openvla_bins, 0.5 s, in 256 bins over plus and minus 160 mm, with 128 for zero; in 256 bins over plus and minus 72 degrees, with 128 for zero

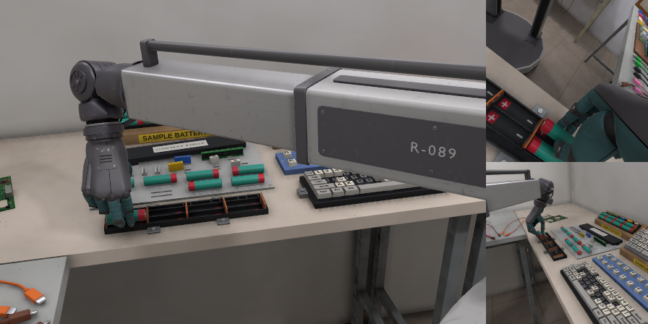R -203 91 901, 1 76 65, 16 64 -75, 13, tips 14 33 122, 23 61 123, 7 62 122, -8 29 64, -17 31 56. Base. Camera 494, -4 -89 -44

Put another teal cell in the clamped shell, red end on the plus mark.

129 131 130 128 128 128 0 125 115 133 129 135 129 129 135 131 128 128 130 128 128 128 128 128 128
